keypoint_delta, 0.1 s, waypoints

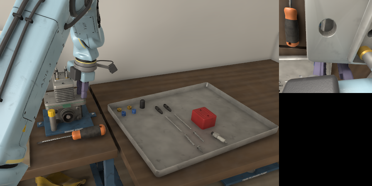R -169 402 725, -14 99 -2, -65 -8 76, 17. Base. Camera 507, 1 48 88, 100 -3 0

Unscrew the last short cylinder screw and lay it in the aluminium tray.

R501502498481498496515502504 B500500499
